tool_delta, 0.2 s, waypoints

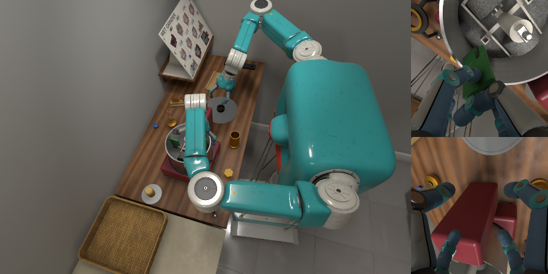R 28 791 715, -29 96 2, 33 12 -94, 73, tips 0 -44 123, 43 0 123, 0 42 123, -43 0 123. L -62 768 460, 0 100 -2, -93 1 37, 19, tips 0 -24 85, 7 0 122, 0 -56 123, -9 0 124. Base. Camera 1885, -5 85 52, 100 5 0

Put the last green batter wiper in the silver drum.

R531481539502501508501t500500500i500500500m500501500r500500500 L500500529500500500501t500500500i484500490m500500500r516500491 B500500500
